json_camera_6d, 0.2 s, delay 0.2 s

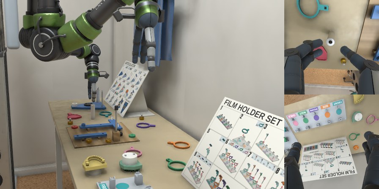R 7 -86 803, -3 97 22, -21 -22 95, 126, tips 0 -75 146, 12 74 147, -12 74 147. L -256 15 1596, -5 96 27, 27 27 -92, 36, tips 0 27 145, 12 -26 146, -12 -26 147. Base. Camera 481, 3 -98 -22
{"right": {"position": [0.007, -0.086, 0.803], "rotation": [-0.976, 0.014, -0.216, -0.213, -0.223, 0.951], "gripper": 0.126, "thumb": [0.000, -0.075, 0.146], "index": [0.012, 0.074, 0.147], "middle": [-0.012, 0.074, 0.147]}, "left": {"position": [-0.256, 0.015, 1.596], "rotation": [0.961, -0.031, 0.275, 0.273, 0.269, -0.924], "gripper": 0.036, "thumb": [0.000, 0.027, 0.145], "index": [0.012, -0.026, 0.146], "middle": [-0.012, -0.026, 0.147]}, "base": [0.000, 0.000, 0.000]}

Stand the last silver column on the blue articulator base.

{"right": {"position": [0.007, -0.087, 0.803], "rotation": [-0.976, 0.014, -0.216, -0.213, -0.222, 0.951], "gripper": 0.126, "thumb": [0.000, -0.075, 0.146], "index": [0.012, 0.074, 0.147], "middle": [-0.012, 0.074, 0.147]}, "left": {"position": [-0.257, 0.055, 1.606], "rotation": [0.961, -0.028, 0.275, 0.272, 0.264, -0.925], "gripper": 0.036, "thumb": [0.000, 0.027, 0.145], "index": [0.012, -0.027, 0.146], "middle": [-0.012, -0.025, 0.146]}, "base": [0.000, 0.000, 0.000]}
